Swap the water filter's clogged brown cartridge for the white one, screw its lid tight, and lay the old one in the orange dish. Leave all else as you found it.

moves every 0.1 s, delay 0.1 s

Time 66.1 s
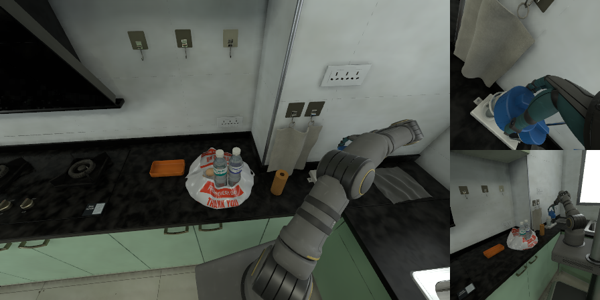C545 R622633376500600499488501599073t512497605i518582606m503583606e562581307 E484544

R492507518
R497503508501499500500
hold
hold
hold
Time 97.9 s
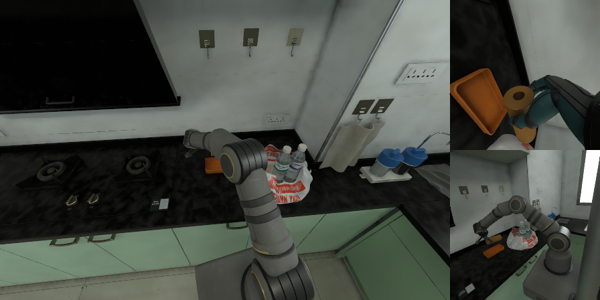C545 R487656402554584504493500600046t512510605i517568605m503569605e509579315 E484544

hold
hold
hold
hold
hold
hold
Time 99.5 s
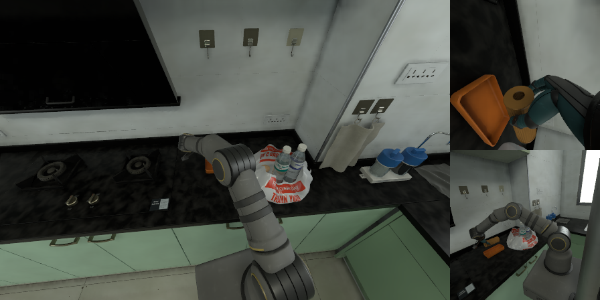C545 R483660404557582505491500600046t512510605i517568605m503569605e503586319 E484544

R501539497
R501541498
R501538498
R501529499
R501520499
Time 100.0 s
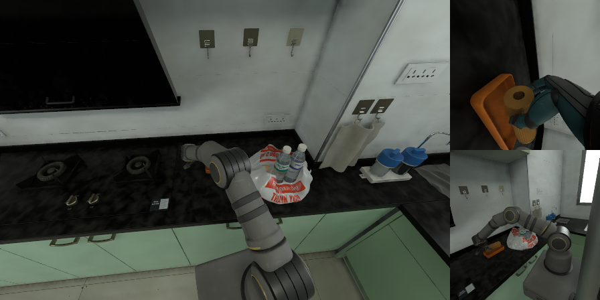C545 R484673403557582505491500600046t512510604i517568605m503569605e501591321 E484544

hold
hold
hold
hold
Rt501525495i500484498m501491498
Rt500509500i500494500m500497500
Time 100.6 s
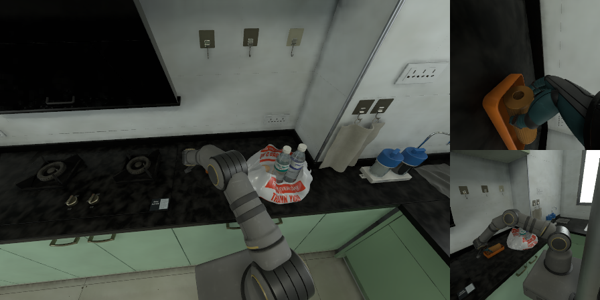C545 R484678403557582505491500600046t512510604i517568605m503569605e500594321 E484544

Rt500499500i500501500m500501500
Rt500499500i500501500m500501500
Rt500499500i500502500m500502500
Rt500499500i500502500m500502500
Rt500494500i500506500m500505500
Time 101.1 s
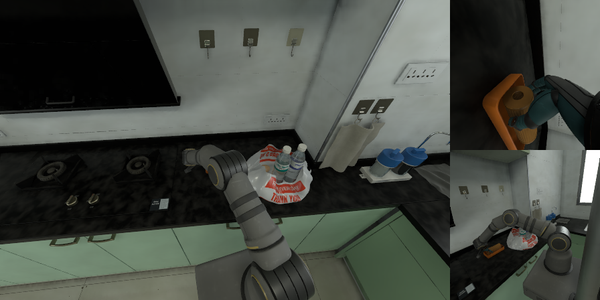C545 R484678403557582506491500600051t512507605i517571605m504571605e500594321 E484544

Rt500491500i500509500m500508500
Rt500494500i501506500m500506500
Ri501502500m500502500
hold
Ri501502499
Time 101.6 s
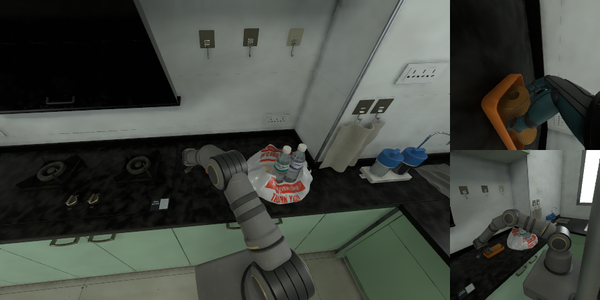C545 R484678403557582506491500600062t512503605i517576606m503578606e500594321 E484544

Rt500497499
hold
Rt501496499i501503500
hold
R500499500
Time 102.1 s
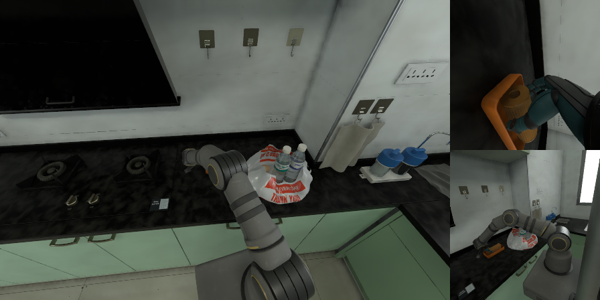C545 R484678403557582506491500600062t512502604i518576605m503578606e500594321 E484544

R500494500t501496500i501503500
R500488500t501495500
R500475500i500504500
R501462498t500497500i499504500m500503500
R499445493t499494500i499507500m500508500
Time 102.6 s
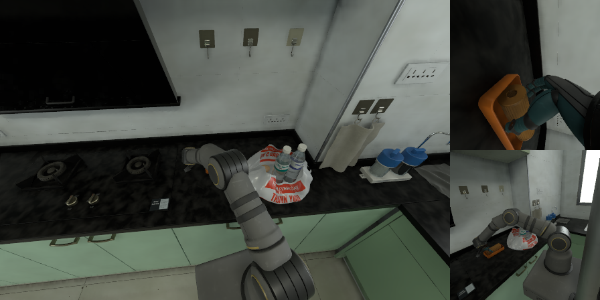C545 R484675403557582506491500600068t513498604i519579605m503578606e500593321 E484544

R498432486t499492499i500508499m500512500
R495425479e515457475
R494426475i500503499e515460473
R495439476e513468477
R496454481
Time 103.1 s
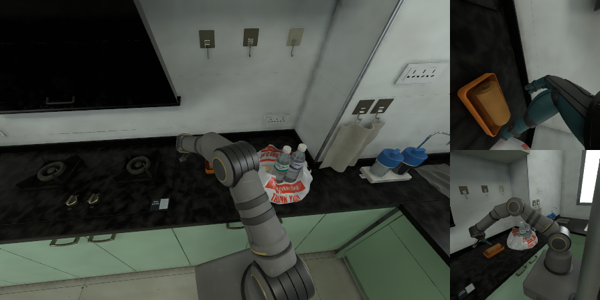C545 R482652398557582506490499600081t512490603i518589604m503590606e505579313 E484544

R498472488
hold
hold
hold
hold
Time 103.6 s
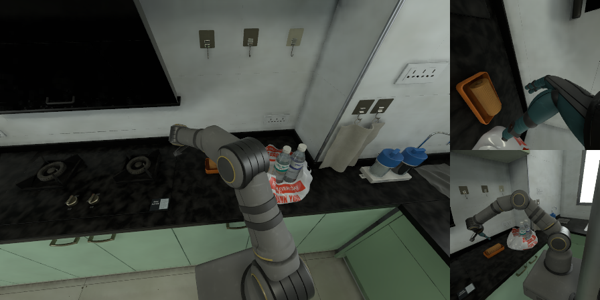C545 R481640393557582506490500600081t512490603i518589604m503590606e507573309 E484544

hold
hold
hold
hold
hold
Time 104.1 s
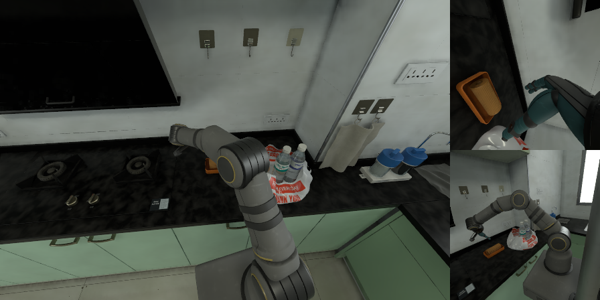C545 R481640393557582505491500600081t512490603i518589604m503590606e507573309 E484544

hold
hold
hold
hold
hold
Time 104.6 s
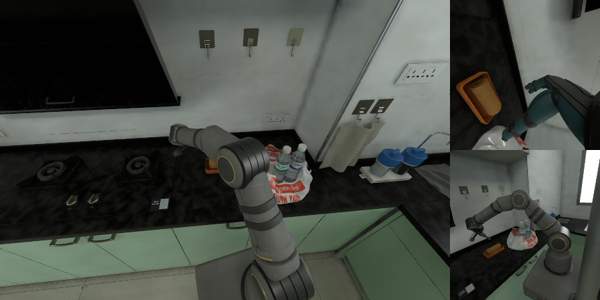C545 R481640393557582505491500600081t512490603i518589604m503590606e507573309 E484544

done
